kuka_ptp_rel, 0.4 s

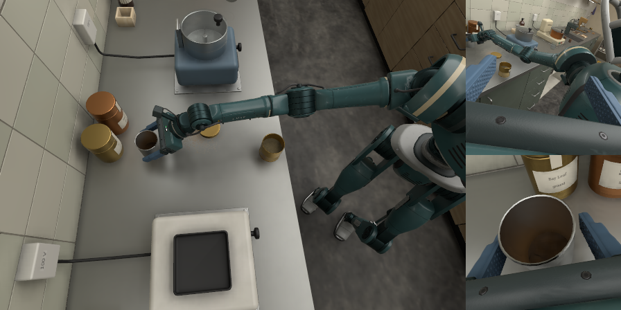R joints 48 51 -6 35 -144 35 1, 589 -759 50, 68 -50 -53, -60 -80 -1, 84. L joints 60 35 -7 114 -47 78 -12, 317 116 427, -22 -97 -7, -97 22 8, 110. Torso joints 401. Camera 697 -363 771, -33 -22 -92, -64 77 5

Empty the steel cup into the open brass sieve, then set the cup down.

R: PTP_REL {A1 0.00, A2 -0.01, A3 -0.03, A4 -0.14, A5 0.14, A6 -0.10, A7 -0.19}
R: GRIP(44.0)
